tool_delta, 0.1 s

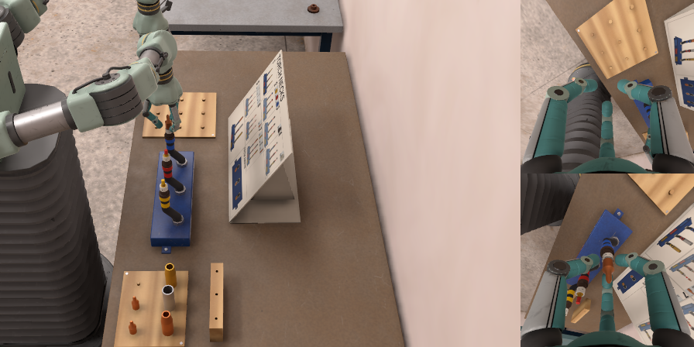R -205 1181 1316, 4 100 0, 99 -4 12, 27, tips 0 -22 146, 19 11 146, -19 11 146. L -263 1130 1542, 0 100 0, 100 0 4, 35, tips 0 26 146, 22 -13 146, -22 -13 146. Base. Camera 1375, 2 72 69, 100 -3 0

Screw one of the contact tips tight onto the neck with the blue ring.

R500500500500501435499t500500500i500500500m500500500 L500500500500500500501t500499500i500501499m500501500 B500500500
